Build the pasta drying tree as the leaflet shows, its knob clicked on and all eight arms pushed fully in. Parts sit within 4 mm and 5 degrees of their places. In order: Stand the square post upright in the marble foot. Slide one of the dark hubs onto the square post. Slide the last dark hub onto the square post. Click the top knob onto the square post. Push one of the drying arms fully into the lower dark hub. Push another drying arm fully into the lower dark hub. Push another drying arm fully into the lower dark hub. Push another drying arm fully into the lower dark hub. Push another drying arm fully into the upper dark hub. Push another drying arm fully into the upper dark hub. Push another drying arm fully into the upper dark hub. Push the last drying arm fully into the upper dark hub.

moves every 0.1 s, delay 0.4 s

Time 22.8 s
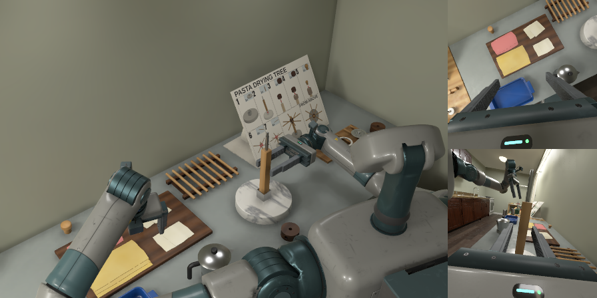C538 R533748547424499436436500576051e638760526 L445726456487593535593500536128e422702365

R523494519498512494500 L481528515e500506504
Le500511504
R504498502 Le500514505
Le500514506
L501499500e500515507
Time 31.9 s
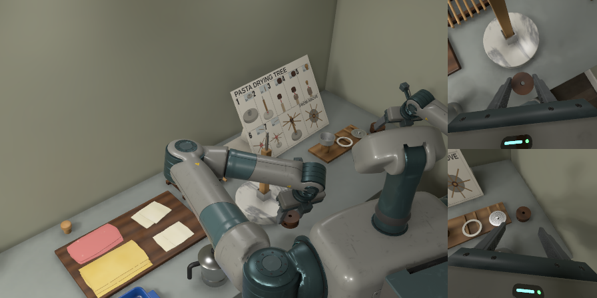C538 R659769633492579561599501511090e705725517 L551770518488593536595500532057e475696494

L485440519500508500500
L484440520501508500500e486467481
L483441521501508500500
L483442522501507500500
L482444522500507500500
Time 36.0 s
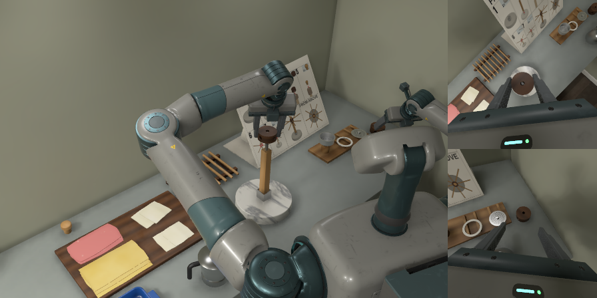C538 R659769633492579561599501511090e705725517 L534717551498593537600500503057e463668483

L499516498
L499524499
L499526499e499513503
L499523499
L499519498
L500511498
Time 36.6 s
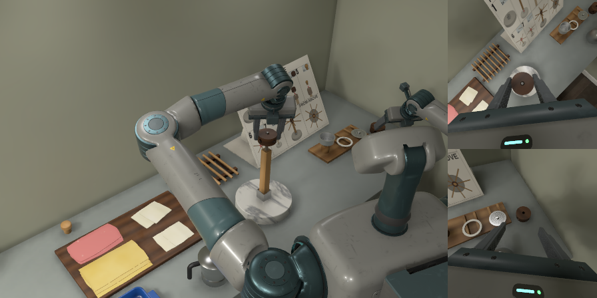C538 R659769633492579561599501511090e705725517 L534721551499593537600500503057e462671483

hold
hold
hold
L499503499500500500528
hold
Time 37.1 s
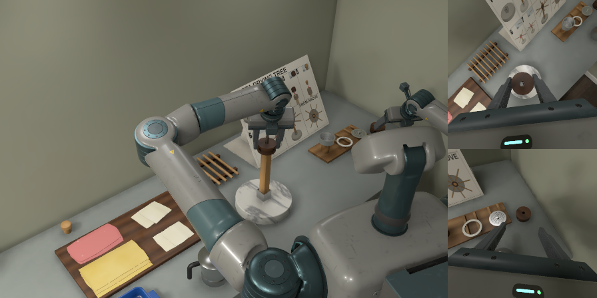C538 R659769633492579561599501511090e705725517 L534728551499593538600500503057e461674483

R499498499
hold
hold
L500498498
hold
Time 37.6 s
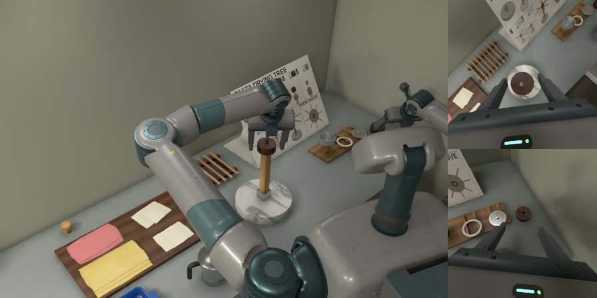C538 R659769633492579561599501511090e705725517 L534729551499593538600500503085e461674483

hold
R499505508 L499488494
R498511517500501500500 L499477490
R496518527 L498466485
R495521533500501499500 L495465482500499500500
R495522533 L484467477501497501500
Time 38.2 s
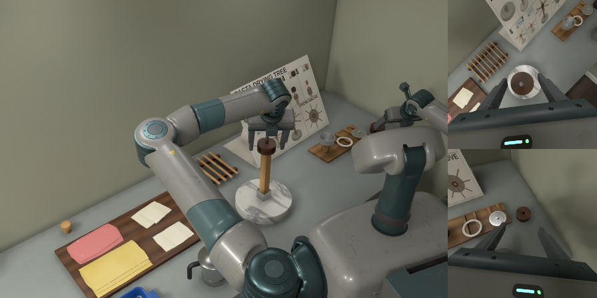C538 R659769633492579561599501511090e705725517 L534729551499593538600500503085e461674483

R496521531 L471471473501495501477
R497520525 L456480471502494501500
R497518520 L444489471502493501500
R497516516 L437498473502493501500e456506457
R498513513 L434504475502493501500e457511455
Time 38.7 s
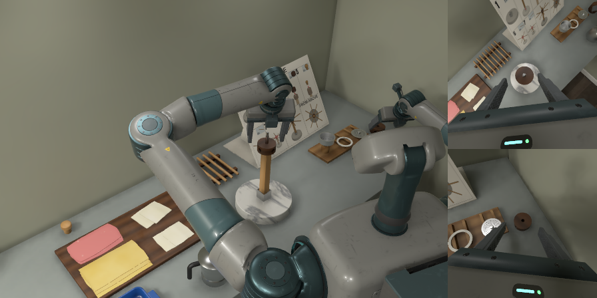C538 R657777646493579561599501511090e694729524 L532716545498592539600500505085e459667480

R499508508 L433510478502493501500e459516454
R500503503501501500460 L434514480502492501500e462519454
R500500500500501500460 L434517481502492501500e465521453
R500498498500500500460 L434518482503492502500e468523453
R500498498500500500490 L434520484503493502500e471523452
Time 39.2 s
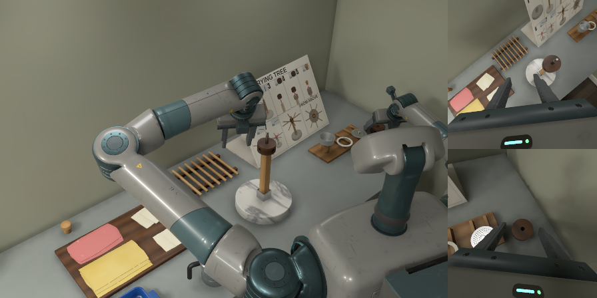C538 R656785654493579561599500511090e683731530 L507713533493591541599501515062e443667463

R500498499500500499490 L434521485503493502500e474523452
R500498499500500499490 L434522486502493501500e477523452
L434524486502493501500e481523454
L434524487503492501500e484522455
L435525488503492502500
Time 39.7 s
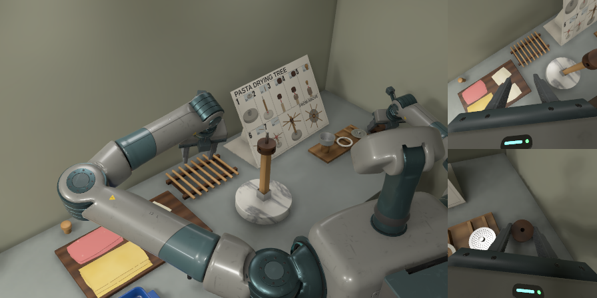C538 R656786655494579561599500510057e682731531 L476722526486589544596502527062e425677438

L436525489503492502500
L436526489503493502500
L436527490503493501500
L436527490503493501500
L436528491503492501500
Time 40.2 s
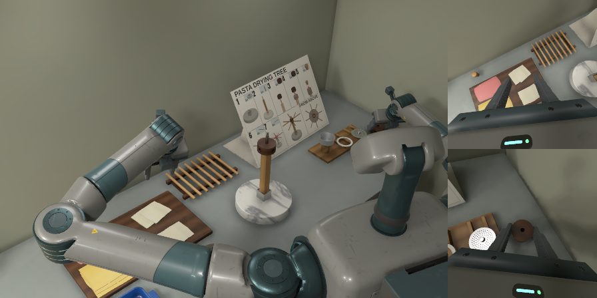C538 R656786655494579561599499510057e682731531 L451732521480587545593502536062e419685422

L436528491504492502500e498512475
L436528492504492502500e499510479
L437528493504492502500e500508484
L437529493503492502500
L438529494503492502500
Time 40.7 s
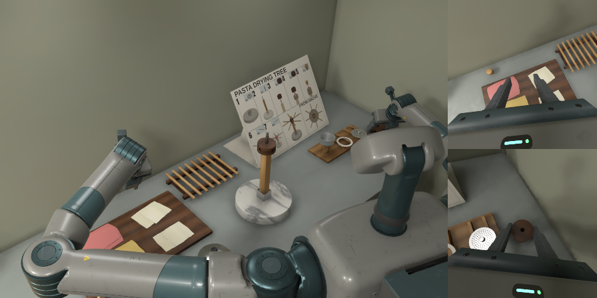C538 R656786655494579561599499510057e682731531 L424744518475585546589502546062e416693406

L439528494503492502500
L443527495504492502500
L454522496503493501500
L466516498503495501500
L481508499
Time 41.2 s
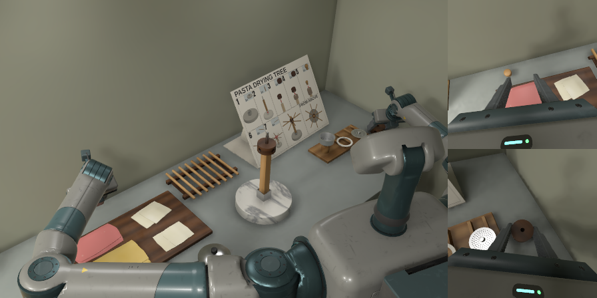C538 R656786655494579561599499510057e682731531 L394758515467582546582501557062e416698398

hold
hold
L501498500
hold
hold
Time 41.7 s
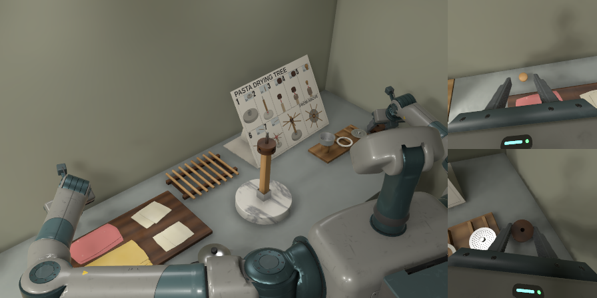C538 R656786655494579561599499510057e682731531 L380765514463580547578500562062e416700398

hold
R501499499 L502498500
R502500499
L502498500
hold
hold
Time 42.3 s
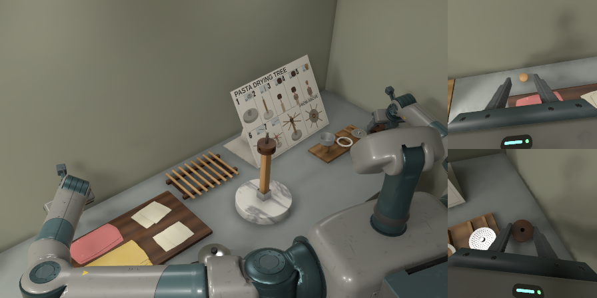C538 R656786655494579561599499510057e682731531 L380765514463580547578500562062e416700398

R500487499
R499476497
R494465492501499501500
R488462484500498501500
R477461473500496501500
R469460464500495500500
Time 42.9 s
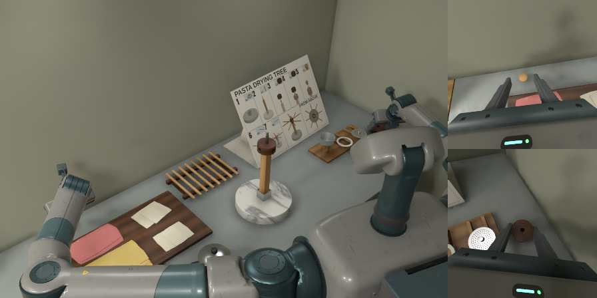C538 R657786655494579561599499510057e682731531 L380765514463580547578500562062e416700398

R461463457500494500500
R458465455499494500500
R456468453499494500500
R455470453499494501500
R455471452499494501500
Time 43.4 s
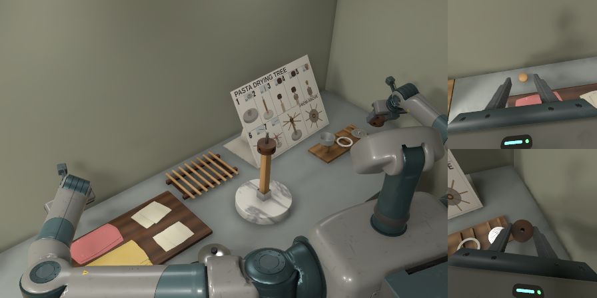C538 R648768646492578562599499514057e691726527 L380765514463580547578500562062e416700398

R454472452499494501500
R453473452499494500500
R453474452499494500500
R453474453499494500500
R453474452499495500500
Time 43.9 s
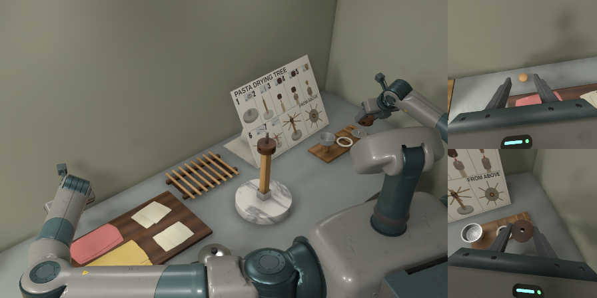C538 R632756628487578561598500522057e695724525 L380765514463580547578500562062e416700399

R452475452499495500500
R452475452499494500500
R452475452499494500500
R452475452499494500500
R453475452499495500500
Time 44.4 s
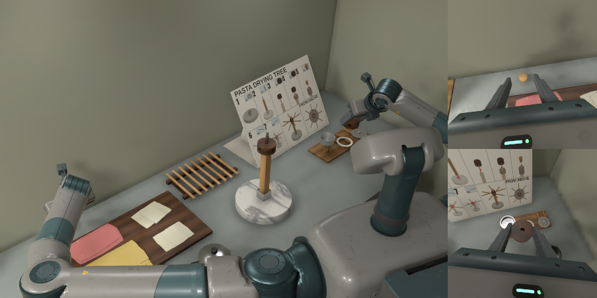C538 R610744606482579559595499530057e690723529 L380765514463580547578500562062e416700399

R453475452500495500500e463488520
R453474452500494501500e464473520
R453474452500494500500e468459520
R453474452499494500500e470448519
R454474452499494500500e468444516 Le499497505
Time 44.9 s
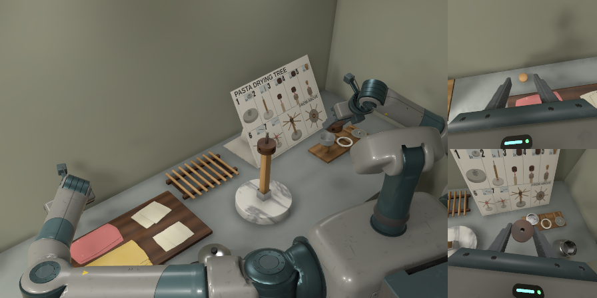C538 R592735588478579557593499537057e680721535 L380765514463580547578500562062e416700399

R454474452499494501500e463443513 Le500497503
R454474453499495501500e458444510
R454474453499495500500e454443507
R455474453499495500500e452448504
R456473454499494500500e454449500
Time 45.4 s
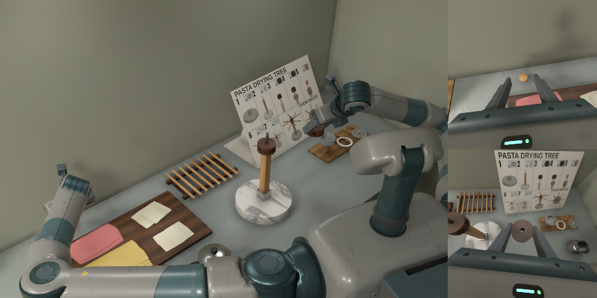C538 R569723566473579555590499545057e663699544 L380765514463580547578500562062e416700399

R459475457499495500500e455457498
R467479465500496500500e461468497
R476484473500497501500
R487490484
hold
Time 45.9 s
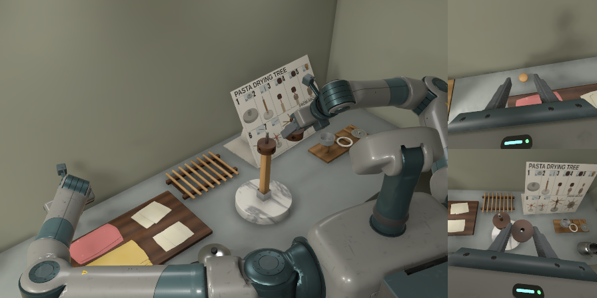C538 R549712547469579553586499551057e643676546 L380765514463580547578500562062e416700399

hold
hold
hold
hold
hold
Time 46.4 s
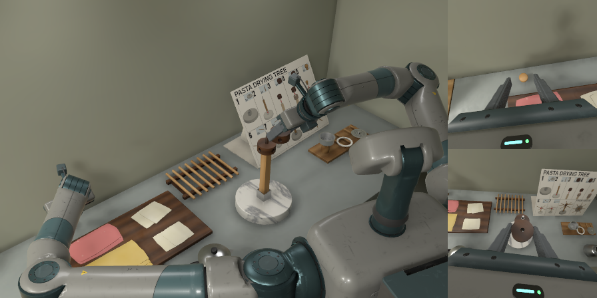C538 R541707538467579552584500554057e635671545 L380765514463580547578500562062e416700399

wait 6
R502499500
hold
hold
hold
R496500508497500500500
R490500517494499500500
R485501526492499501500
R483501529492499501500
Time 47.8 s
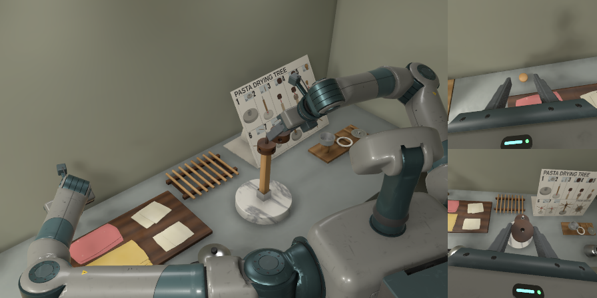C538 R541707538467579552584500554057e635671545 L380765514463580547578500562062e416700399

R486504525493500501500
R490507518495500501500
R495510510
R499511505
R501511502
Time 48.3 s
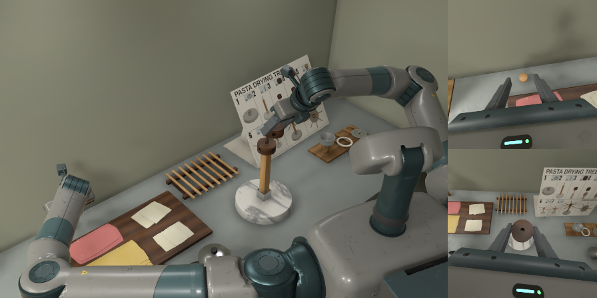C538 R536708546467583545584504554057e635674546 L380765514463580547578500562062e416700399

R502510501
R501509501
R501507501501500500500
R501505499504500500500
R502503497508500500500
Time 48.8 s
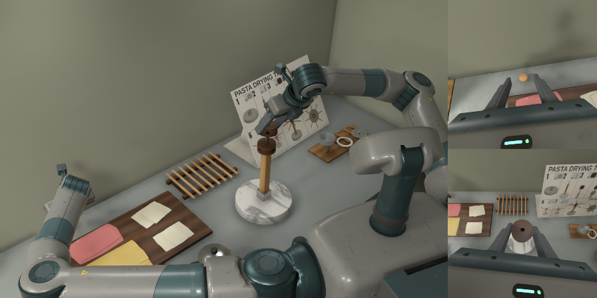C538 R533713551466585541584507554057e635679546 L380765514463580547578500562062e416700399

R502502495510500499500
R501501495509500499500
R501500496506500499500
R501499498503500500500
hold
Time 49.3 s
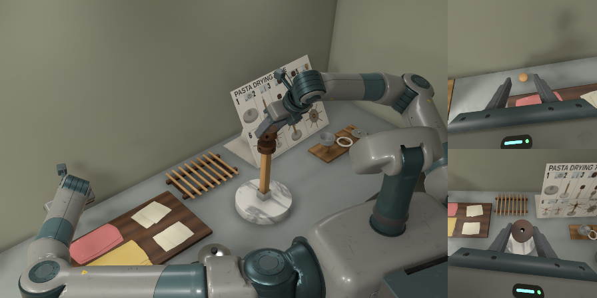C538 R533715551466583544584505554057e635680547 L380765514463580547578500562062e416700399

hold
R502506500
R502513499
R502516499
R501514499
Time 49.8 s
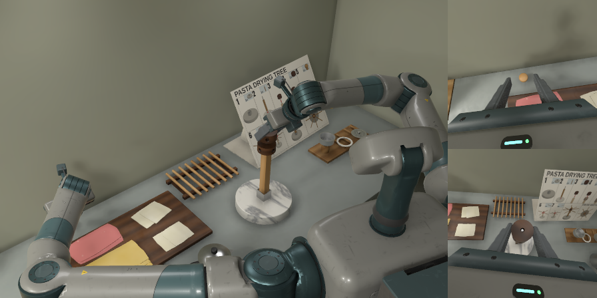C538 R533716550467579551584500555057e633680546 L380765514463580547578500562062e416700399

R501508499
hold
hold
hold
R502502500500500500528
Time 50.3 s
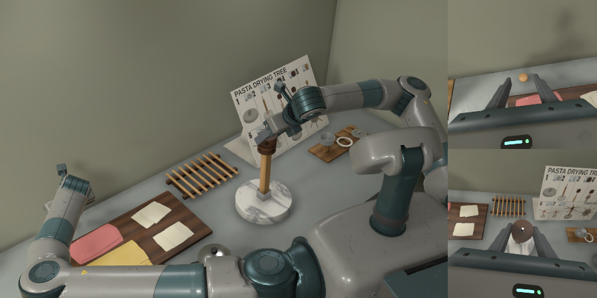C538 R533720550467579551584500555057e633683547 L380765514463580547578500562062e416700399

hold
hold
hold
hold
R501498499
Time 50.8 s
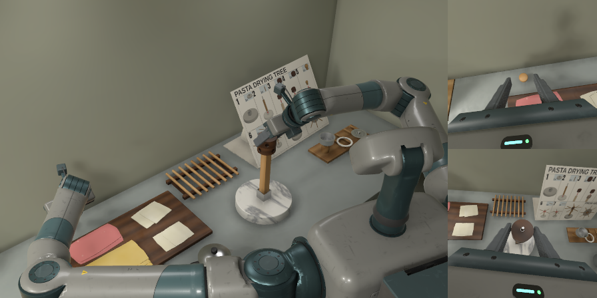C538 R533722550466579551584500555085e633684547 L380765514463580547578500562062e416700399

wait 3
R505491494e501492499 L498506504500499500500
R509482488 L495514508
R513473484 L492524513
R515470484499499499500 L490529514
R519470491499497500500 L491529513
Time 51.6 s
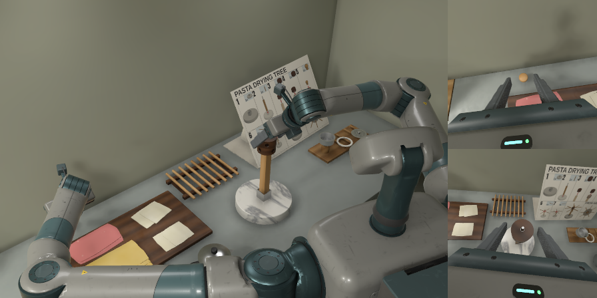C538 R533722550466579551584500555085e633684547 L380765514463580547578500562062e416700399

R524471502499495500500 L493527509
R533474516500492500500 L497522506
R540476528500489500500 L499518504
R544480537500487500500 L500511502
R544483541500486500500 L501505500500500501460
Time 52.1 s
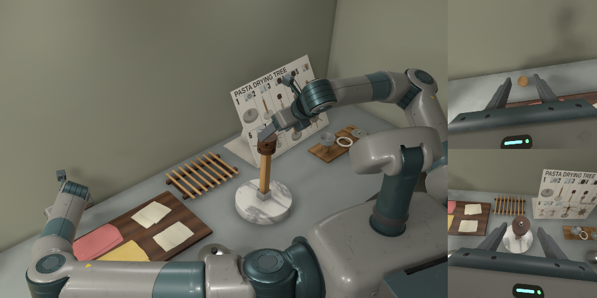C538 R540710546465579550582500557085e639676546 L375777520463580546578500563062e417704407

R543485544500485500500 L501500499500499501460
R542485544500484500500e552514487 L501499499500499500460
R542486545500483500500e547512486 L500498499500500500468
R541486545500483500500
R541485546501483501500
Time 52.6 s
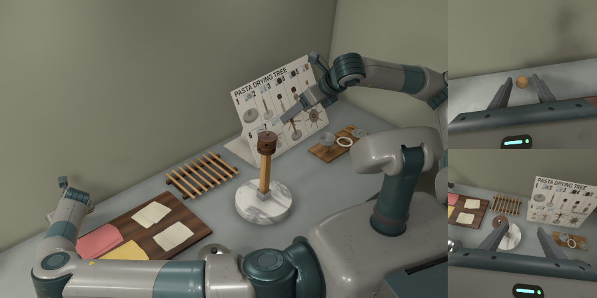C538 R555702559458579544572500570085e659678544 L375782521462580546578500563041e417706409

R540484546501483501500
R540484546501484501500
R539483546501485500500
R538483544501486500500
R535483541501488500500 L501499499
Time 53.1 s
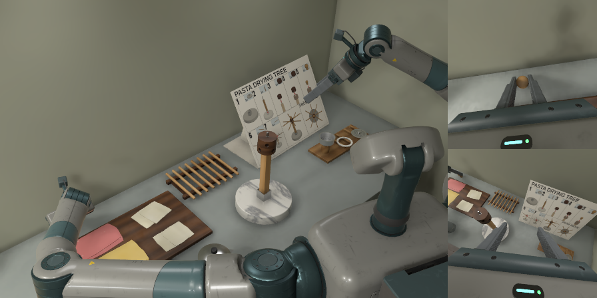C538 R572696578448579531552501585085e678683538 L375782521462580546577500563032e417706409

R529485533501491500500
R521488523500494500500
R512493512500496499500
hold
hold
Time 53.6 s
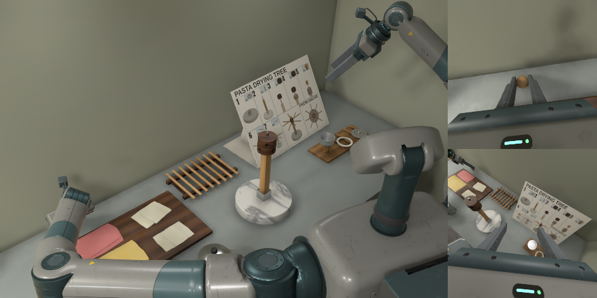C538 R589689599441579519532501595085e680683537 L375782521462580546577500563032e417706409

R501499500501501500500
hold
hold
L502486500
L504474500
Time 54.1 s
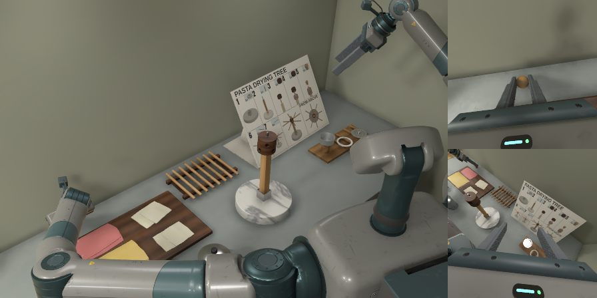C538 R592687602441579516528501596085e678681538 L375783521462580546577500563032e417706409

L512461503500501500500e499485497
L522455505500502500500
L534452508500504500500
L543450509500504500500
L549451510500505499500
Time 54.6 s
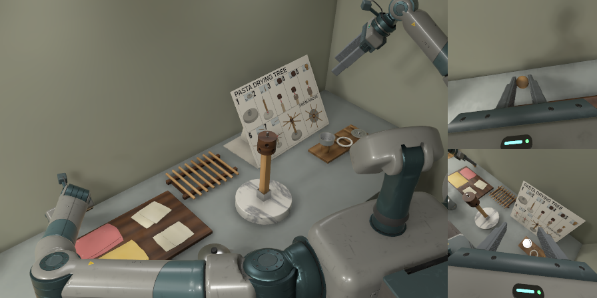C538 R592687602441579517529500596085e678681538 L376776521462580546578500563032e417704408

L552452511500505499500
L554455511500505499500
L556456512500505500500e502485516
L558458512499505500500e502484519
L559459512499505500500e503483522
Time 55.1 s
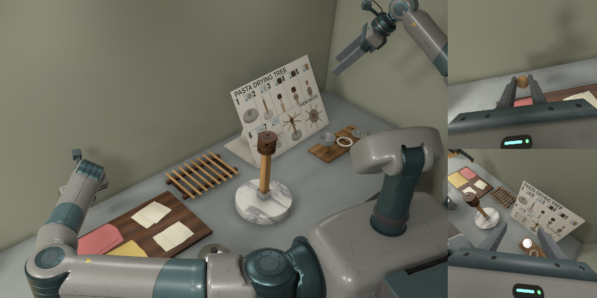C538 R592687602441579517529500596085e678681538 L391758525464580549581500559032e416699407

L559461511499505500500e504484525
L560463511500505500500e505485527
L560463512500505500500e507482531
L561464512500505499500
L561465511500505499500
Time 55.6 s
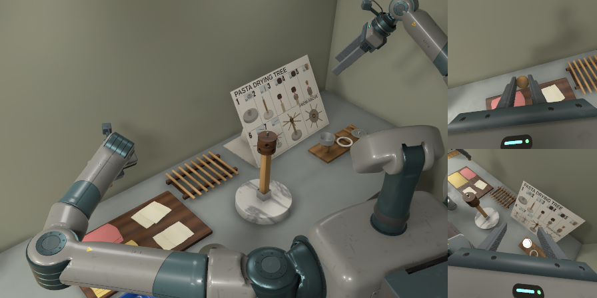C538 R592687602441579517529500596085e678681538 L415740530468580551585500553032e417693412

L562466511500505500500
L563468511500505500500
L563469511500504500500e517477541
L564470511500505500500
L564470511500505500500
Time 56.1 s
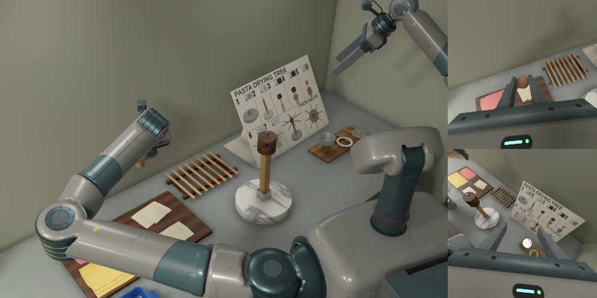C538 R592687602441579517529500596085e678681538 L440725535472580553588500547032e420685424

L564471511500505500500
L565473511500505499500
L565474511500505499500e531476543
L566476510500505499500e534476542
L567478510500505500500e537476542
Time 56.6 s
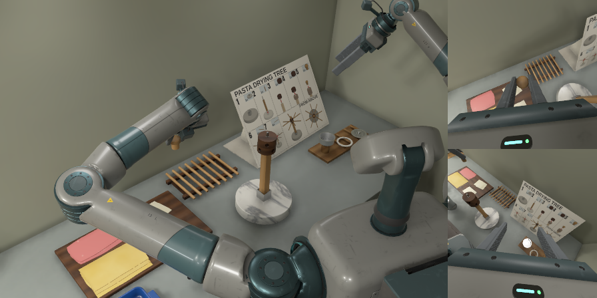C538 R592687602441579517529500596085e678681538 L470711541476580555592501540032e429674444

L567480510500505500500e539479541
L568483510500505500500e542480541
L568487510500504500500
L568493509501504500500
L566498507501505499500
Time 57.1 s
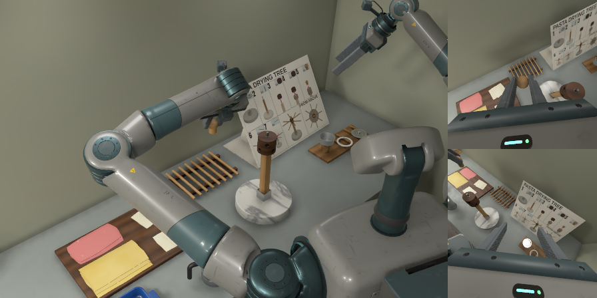C538 R592687602441579517529500596085e678681538 L499701546480580556594500533032e443664462

L557506505
L544513503500503499500
L527519501500502500500
L513520500
L504515498
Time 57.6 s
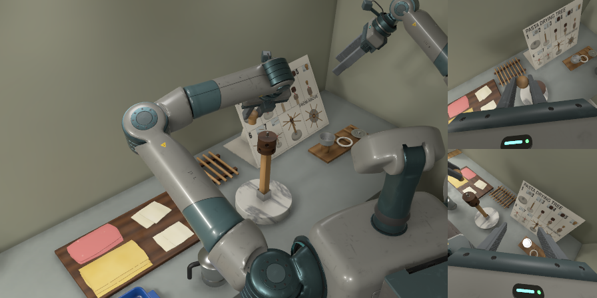C538 R592687603441579517529501596085e678681538 L527699550484580557596500527032e461658477

hold
hold
hold
hold
L499499499
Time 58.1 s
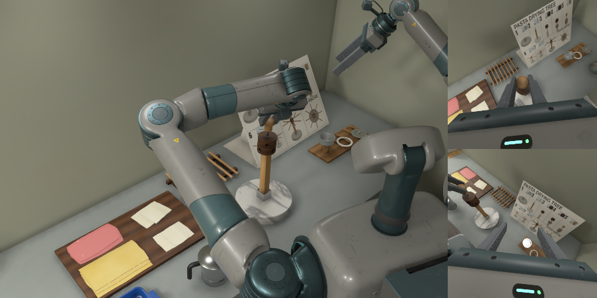C538 R592687603441579517529500596085e678681538 L534706551484580558597500526032e466661482

L499499499
hold
hold
hold
hold
L499499498
L498499497
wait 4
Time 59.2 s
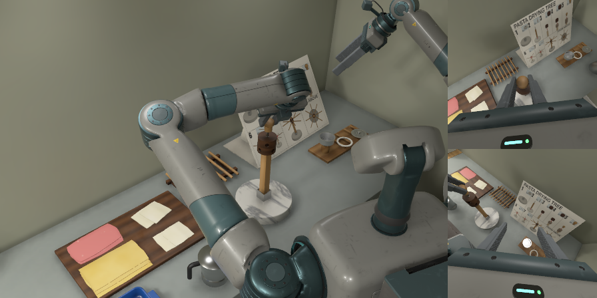C538 R592687603441579517529500596085e678681538 L534706551485580558597500526032e466661482

L499502499
L499504498
L498506498
L498506498
L499506498
L499506498
